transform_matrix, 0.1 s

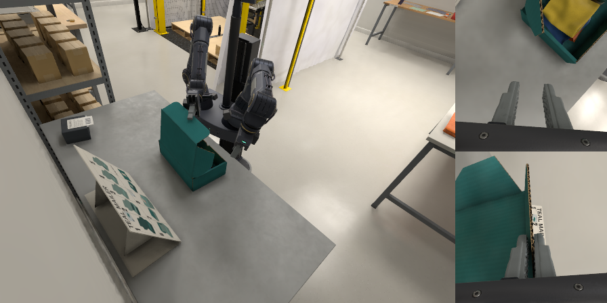R 486 187 280, 81 58 -10, 14 -3 99, 7. L 504 432 272, 11 -24 -97, -91 -42 0, 28. Base. Camera 1067 756 885, -61 -39 -69, -61 78 10
right matrix: -0.566 0.143 0.812 0.486 0.817 -0.027 0.575 0.187 0.104 0.989 -0.102 0.280; gripper: 0.007
left matrix: 0.408 -0.907 0.107 0.504 -0.875 -0.422 -0.238 0.432 0.261 0.003 -0.965 0.272; gripper: 0.028
base: 0.000 0.000 0.000

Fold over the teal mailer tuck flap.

right matrix: -0.574 0.037 0.818 0.491 0.819 -0.008 0.574 0.185 0.028 0.999 -0.025 0.274
